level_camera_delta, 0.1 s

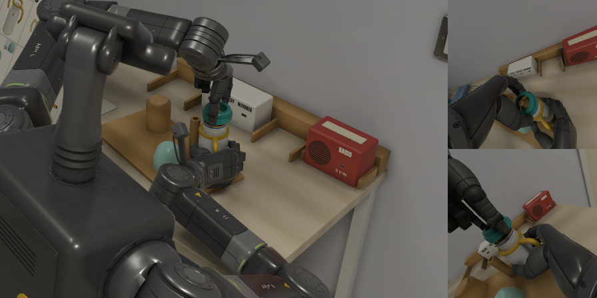R 42 881 1258, -13 31 94, 99 0 14, 51, tips 15 13 124, 21 79 125, 4 80 125, -12 80 121, -27 75 109. L 44 792 1259, -1 100 0, -21 -1 -98, 51, tips 15 -13 124, 24 -80 126, 6 -79 126, -10 -42 56, -22 -41 51. Base. Camera 957, 4 57 82, 100 -7 0

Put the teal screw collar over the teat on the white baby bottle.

R500500500500500500485t500529494i499485498m501488497r501496500l500500500 L499501499503500499485t502470494i498516498m500515496r500500500l501501500 B500500500
